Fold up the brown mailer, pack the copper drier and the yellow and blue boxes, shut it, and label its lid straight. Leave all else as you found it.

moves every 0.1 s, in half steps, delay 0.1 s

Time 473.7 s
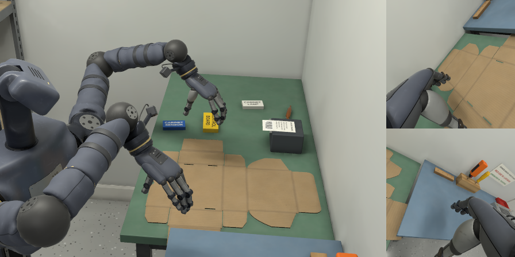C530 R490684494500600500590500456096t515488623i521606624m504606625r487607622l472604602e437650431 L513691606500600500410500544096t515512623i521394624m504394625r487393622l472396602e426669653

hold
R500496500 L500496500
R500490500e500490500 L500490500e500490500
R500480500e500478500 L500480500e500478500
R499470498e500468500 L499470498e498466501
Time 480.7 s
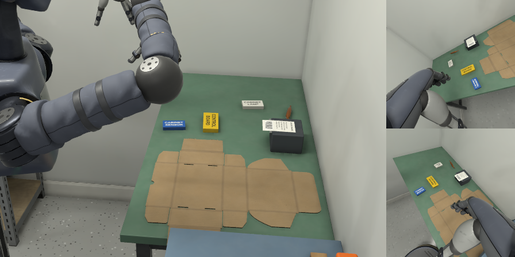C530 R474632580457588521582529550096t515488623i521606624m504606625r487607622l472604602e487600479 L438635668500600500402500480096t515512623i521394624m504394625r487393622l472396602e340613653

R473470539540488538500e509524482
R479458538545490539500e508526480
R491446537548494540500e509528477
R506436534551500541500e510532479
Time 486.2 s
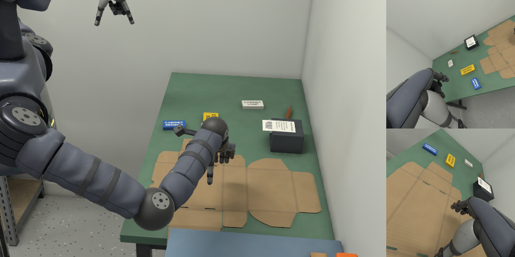C530 R521713565500600498524502597096t515489623i521604625m504605625r488605622l472604603e483675471 L439636668500600500402500479070t515511623i515397624m506457575r490460568l479462561e340613653

R502516499t500515501i500486500m500488500r500488500l501492504 L573570466502488503500t500486500i500515495
R503516501t500513500i500488500m500488500r500488500l501491504 L579572464502488503500t500488494i500514489
R500516500t500513500i500488500m500488500r500488500l500493503 L578572465501488502500t500489489i500507493
R500516500t500513500i500488500m500488500r500488500l500490502 L575572465501486502500t500496493i500503493
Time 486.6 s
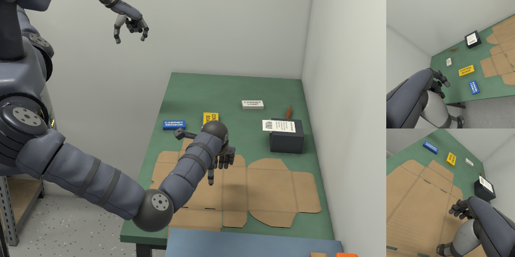C530 R522716565500600498524502597068t515506624i521587625m504589625r488589622l473593608e483676471 L454650661497600501404497471043t515494622i515416618m506457575r490460567l479461560e351613659

R500516500t500505500i500495500m500490500r500494500l500488501 L575572465501486502500t500497494i500501497
R500514500t500503500i500495500m500495500r500495500 L578572465501486502500t500498499i500503499m500500499r500500499
R500514500t500502500m500496500r500496500l500497499 L578572465501486502500t499499498i500500499
R500516500t500504500i500497500m500499500l500499500 L578572465501486502500t500499498e619632512
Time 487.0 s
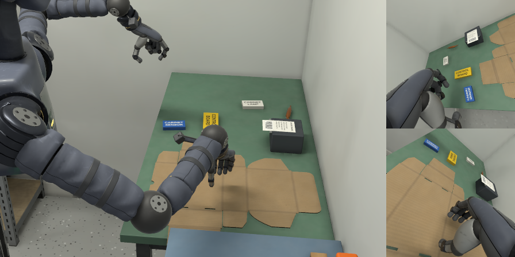C530 R522719565500600498524502597050t515514624i521578625m504578625r488580622l473580610e482677472 L471666653495600501408496461037t515489614i515418614m506457574r490460566l479461560e372627670

R498516501t500499500i500499500m500499500r500499500 L577572463501488502500t500500498
R500514500t500504500i500498500m500498500r500499500 L577570463504488502500
R499514498t500501500i500501500m500499500 L577572463504488502500
R499516498t500501500i500501500 L578572462501486502500
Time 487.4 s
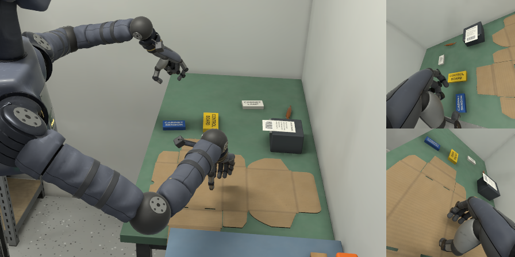C530 R522723565500600498524502597045t515517624i521576625m504576625r488578622l473579610e481679472 L487682646493600501412494452037t515489612i515417613m506457574r490460566l479461560e396652670

R500516500i500501500m500501500 L577572463501486502500
R500514500 L575572465502488503500
R500516500 L576572466504488502500
R500520500 L578572465503488501500
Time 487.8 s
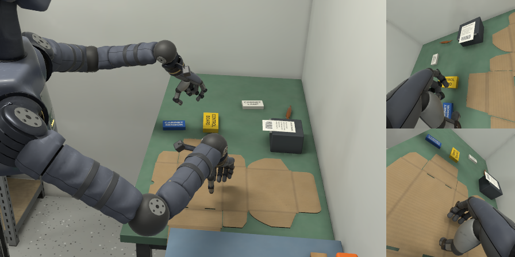C530 R522726565500600498524502597046t515517624i521577625m504577625r488577622l473579610e480680472 L504698638490600501418493444037t515489612i515417613m506457574r490460566l479461560e416666661

R500524500 L578572465501488502500
R500526500 L576572466501486502500
R499518498 L576572466501486502500
L576572466503488501500e567514431
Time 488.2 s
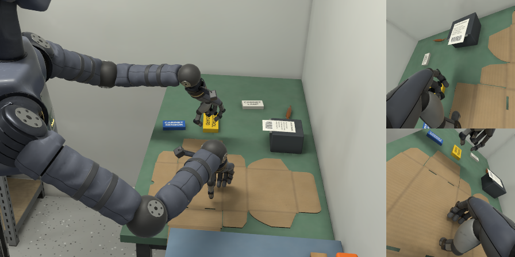C530 R522731565500600498524502597046t515517624i521577625m504577625r488577622l473579610e479682473 L520714631488599501424492436037t515489612i515417613m506457574r490460566l479461560e431675648

R500500500 L576572466503488501500
L576570466501488502500
L554550476500490500500
L523520492
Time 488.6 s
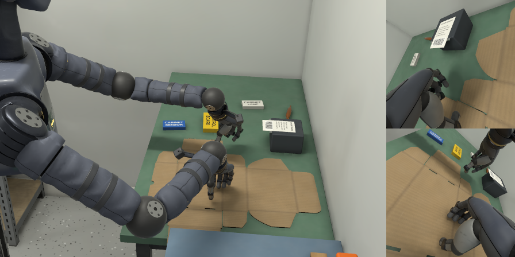C530 R522732565500600498524502597046t515517624i521577625m504577625r488577622l473579610e479682473 L536729623486599501430491429037t515489612i515417613m506457574r490460566l479461560e446677631

L502504503
hold
hold
hold
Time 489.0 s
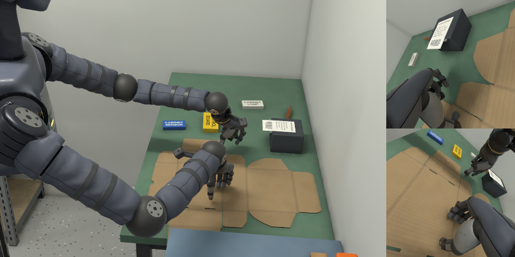C530 R521732565500600498524502597046t515517624i521577625m504577625r488577622l473579610e479682473 L538730623487599501431491428037t515489612i515417613m506457574r490460566l479461560e449677627

R501510497
R499518498
R497522499
R497522499
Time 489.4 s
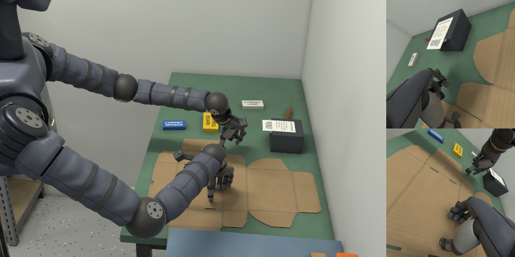C530 R521734565500600498524502597046t515517624i521577625m504577625r488577622l473579610e478683473 L538730623487599501431492428037t515489612i515417613m506457574r490460566l479461560e449677627

R497524499
R498528497498500501500
R497538495
R497546495
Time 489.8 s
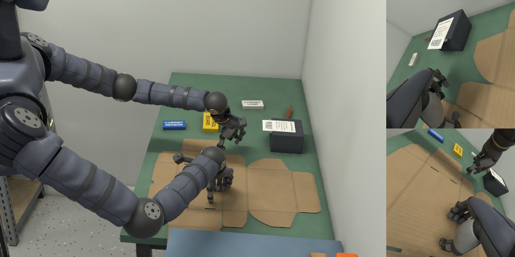C530 R521735565501600500524500597045t515516624i521576625m504576625r488577622l473579610e478684474 L537729623487599501431492428037t515489612i515417613m506457574r490460566l479461560e449677627

R497548495i500502501
Rt500502501 L506504501
Ri501504501m500502501
Rt500504500i501505501m500503501
Ri501506501 L506508501
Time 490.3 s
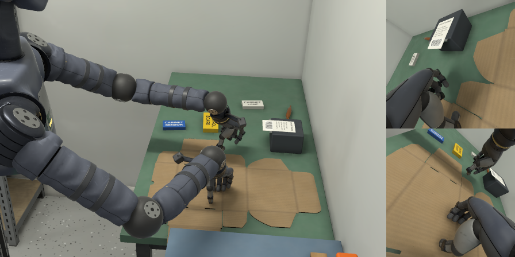C530 R521735566501600499524500597046t515515624i521574625m504576625r488577622l473579610e478684475 L537729623487599501431492428037t515489612i515417613m506457574r490460566l479461560e449677627

Rt501504500 L502524499
Rt501505500i501507501m499503501 L498540497
L501540497
L504532499
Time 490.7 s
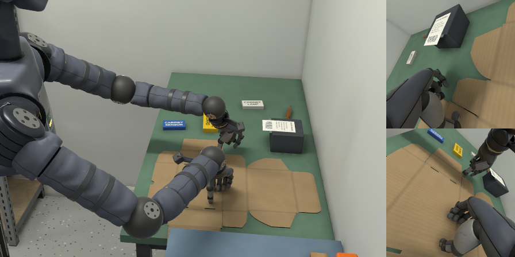C530 R521735566501600500524500597046t515515624i521575625m504576625r488577622l473579610e478684474 L536734622487599501431492428037t515489612i515417613m506457574r490460566l479461560e448679627

Rt501506500i501508501 L506528501
Rt501506501i501508502 L504526499
L506518494
Ri501508502 L505510489
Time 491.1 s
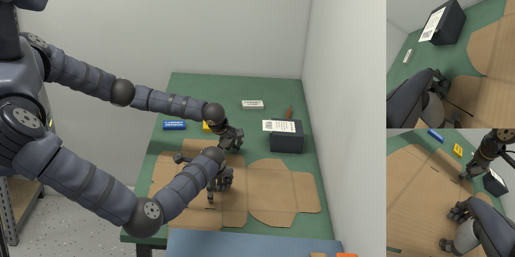C530 R521735565501600500524500597046t515516624i521575625m504577625r488577622l473579610e478684474 L536739621487599501431492428037t515489612i515417613m506457574r490460566l479461560e447680625

Rt501506500i501509501m500502501 L506508487
L507506488
L507498493i501502501
Ri501510501 L507484496500502500500
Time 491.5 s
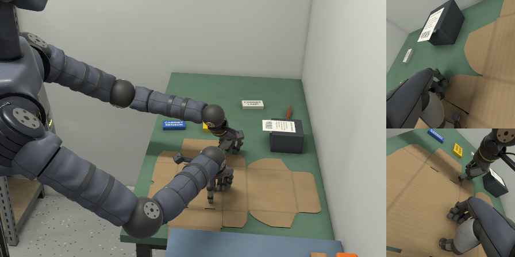C530 R521735565501600500524500597046t515516625i521575626m504578626r488577622l473579610e478684474 L535738619487599501431492428038t515489612i514415613m506457574r490460566l479461560e448681624

Rm500501501 L504466492506506494500i502505500
Ri501511500 L502454484511510491500i502506499e491492526
Rt500506499 L500456471516514484500
L498464461518518481500i502507499
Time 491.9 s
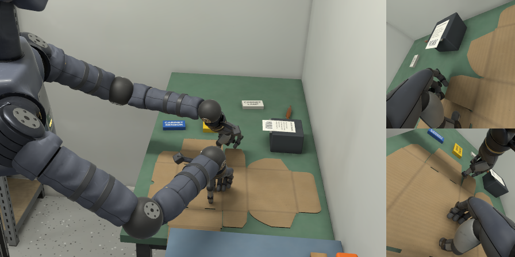C530 R521735565501600500524500597046t515516625i521576626m504578626r488577622l473579610e478684474 L535730617493599508428501431038t515489612i515415614m506457574r490460566l479461560e446680627

Rt500507499m501501500 L496478450517520479500
L496488443516518480500i502506499
Rm501500501 L498502439509512489500i501506500
Rt500505500i500505501m500500501 L501514440i501506500
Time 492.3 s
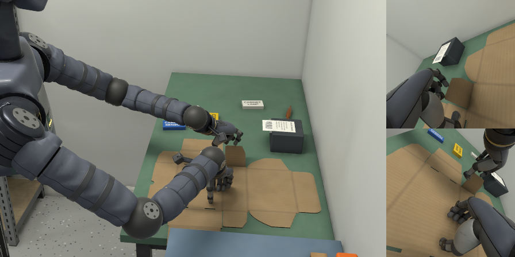C530 R521735565501600500524500597047t515516624i521578625m504578625r488577622l473579610e478684474 L534723607511597521422522441037t515489612i515417613m506457574r490460566l479461560e443682629

Rt500507500i500498500m500498500 L503526443494496509500
Rt500510499i499495500m500497500 L506538451488490518500
L506546462483484526500
R497548495 L506552477480480528500i499500502
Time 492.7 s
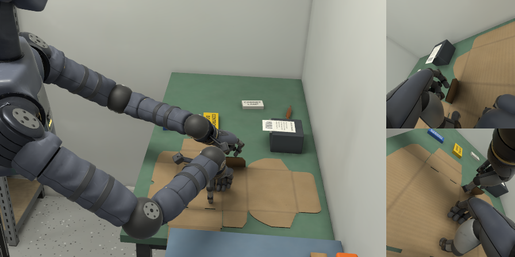C530 R521735565501600500524500597047t515516624i521578625m504578625r488577622l473579610e478684474 L534726594505598516423515438034t515489612i517423612m506457574r490460566l479461560e447684621

Rt501511499 L510552479478482524500i499499502e525492455
Rt501511499 L512550478480486521500i499498501
Rt501511499 L508534487489492512500i499498501
Rt501510499 Li499497500
